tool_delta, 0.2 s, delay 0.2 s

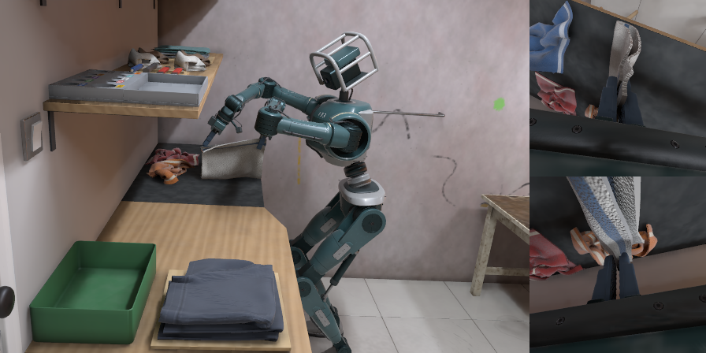R -218 548 2105, -53 85 -2, 4 0 -100, 6. L 13 546 2112, -28 91 31, 3 33 -94, 5. Base. Camera 1516, 2 31 95, 100 -6 0

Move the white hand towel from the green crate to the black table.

R528561546502506499501 L509577530513504496495 B500500500
